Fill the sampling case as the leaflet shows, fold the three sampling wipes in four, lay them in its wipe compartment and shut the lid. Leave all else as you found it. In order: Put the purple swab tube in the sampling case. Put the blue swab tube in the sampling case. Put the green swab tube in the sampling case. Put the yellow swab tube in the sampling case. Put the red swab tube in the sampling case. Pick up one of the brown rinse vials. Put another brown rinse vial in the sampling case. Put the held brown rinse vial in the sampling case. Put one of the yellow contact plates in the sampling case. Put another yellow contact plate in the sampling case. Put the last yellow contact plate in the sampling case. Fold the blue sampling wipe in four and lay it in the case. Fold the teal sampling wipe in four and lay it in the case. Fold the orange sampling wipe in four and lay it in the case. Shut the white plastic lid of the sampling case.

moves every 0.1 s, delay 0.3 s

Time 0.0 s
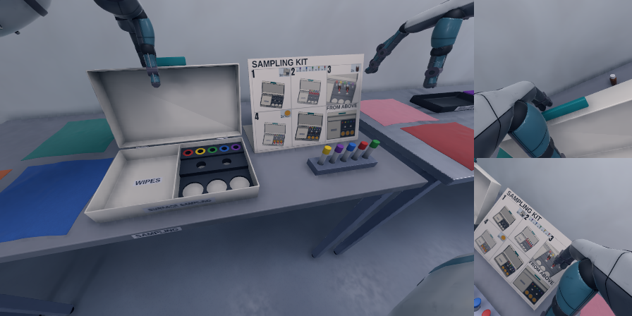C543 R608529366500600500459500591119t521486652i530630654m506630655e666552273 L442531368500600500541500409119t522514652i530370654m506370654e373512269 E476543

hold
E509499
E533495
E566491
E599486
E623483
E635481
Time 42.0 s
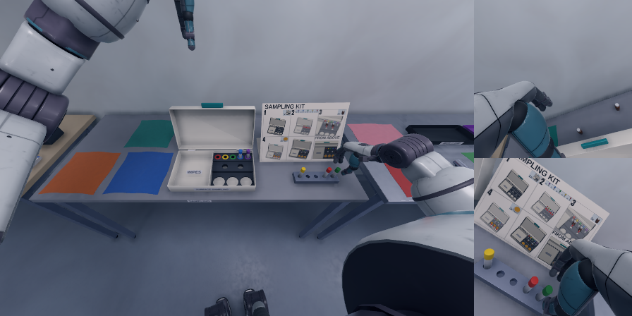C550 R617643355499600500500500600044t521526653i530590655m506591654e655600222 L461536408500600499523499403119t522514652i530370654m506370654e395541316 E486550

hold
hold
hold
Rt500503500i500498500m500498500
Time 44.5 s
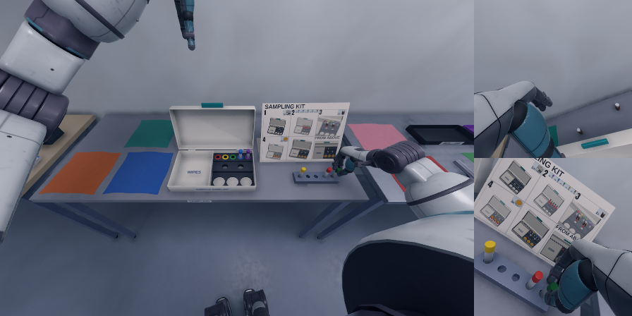C550 R617647355500600500500500600010t521540653i530571655m506568654e654601221 L461536408500600499523499403119t522514652i530370654m506370654e395541316 E486550

R500489500i499491497m500496499
R500479500
R500470500
R499461500500501500500
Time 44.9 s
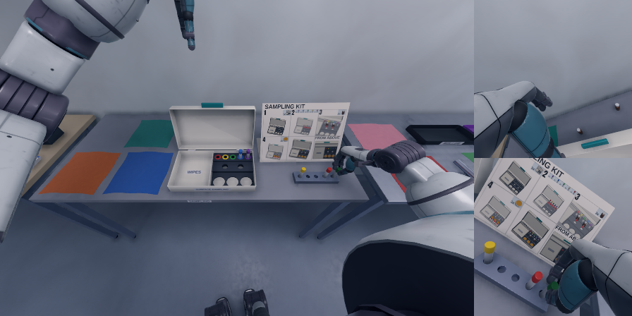C550 R617644355500600500500500600008t521541653i530571655m506568654e654601221 L461536408500600499523499403119t522514652i530370654m506370654e395541316 E486550

R496457500
R485461502t502512497e510483519
R472470505t503514496i499490496e511482525
R461484506t502512497i499491497
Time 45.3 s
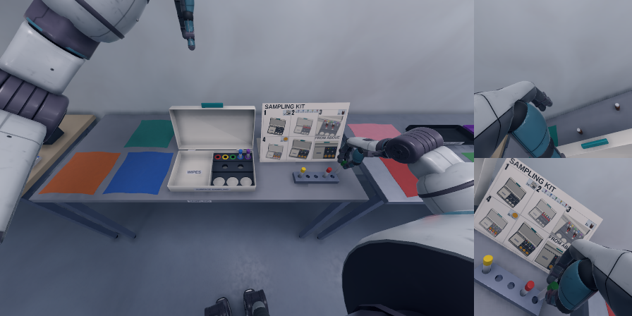C550 R616629355500600501501499600008t521541653i530571655m505567654e657598224 L461536408500600499523499403119t522514652i530370654m506370654e395541316 E486550

R456494507499500500500t503513496i499490496
R454500507t503515496i499489496m501496498
R453500507t503516496i499488496
R453500506e506473543
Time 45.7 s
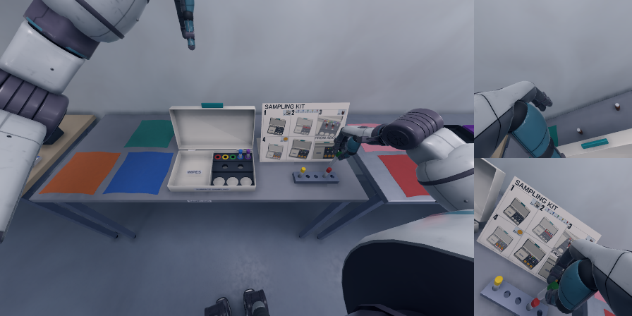C550 R600620358500600500501500600008t521541653i530571655m505567654e661591236 L461536409500600499523499403119t522514652i530370654m506370654e395541316 E486550

R455500506i500488496e506467544
R465501505e503472536
R475500504e503471528
R480501502e501475524
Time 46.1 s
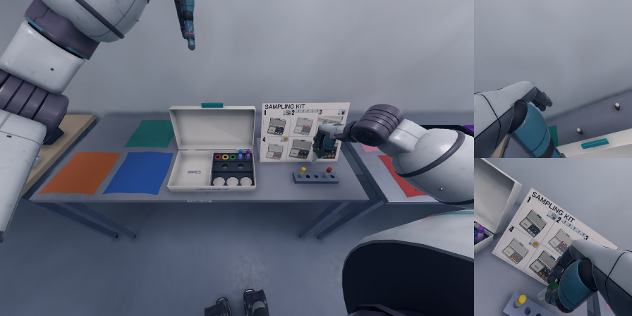C550 R580621360500600500501500600008t521541653i530572655m506567654e664579255 L461536408500600499523499403119t522514652i530370654m506370654e395541316 E486550

R482500502e496494519
R480500503e488526515
R474500504t502512496i499490496m500497498e479547517
R469501504t502510497i499491497m500497499
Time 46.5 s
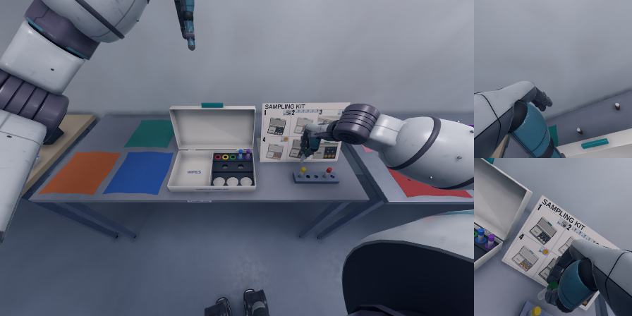C550 R571621362500600500501500600008t521541653i530571655m506567654e664570266 L461536408500600499523499403119t522514652i530370654m506370654e395541316 E486550

R466499506
R460501506t502511497
R454501506
R452500507
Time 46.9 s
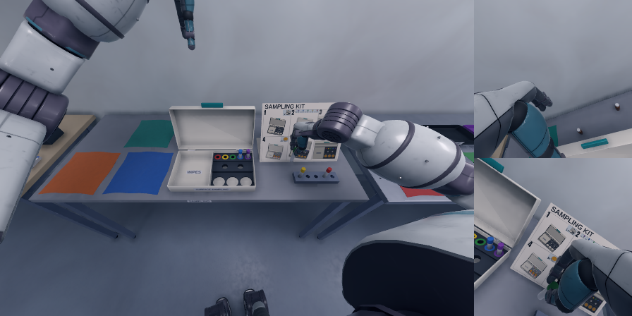C550 R558621364500600500501500600009t521541653i530572655m506567654e653589275 L461536408500600499523499403119t522514652i530370654m506370654e395541316 E486550

R453500507t502513496i499489496m500497498
R453501506
R453500506
R453500506t503514496i500488496m501496498
